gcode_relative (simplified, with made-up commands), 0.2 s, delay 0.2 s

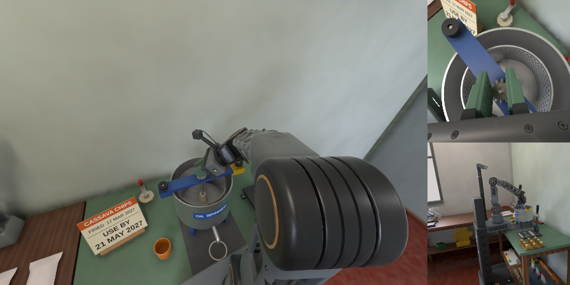R 401 -14 287, 42 56 -71, 80 -60 0, 21. Base. Head -27 40. Camera 15 128 749, 68 -35 -64, -45 -89 0

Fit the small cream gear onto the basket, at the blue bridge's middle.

G91 G1 X1.6 Y1.0 Z-3.8 A0.0 B0.0 C0.0 S0.0
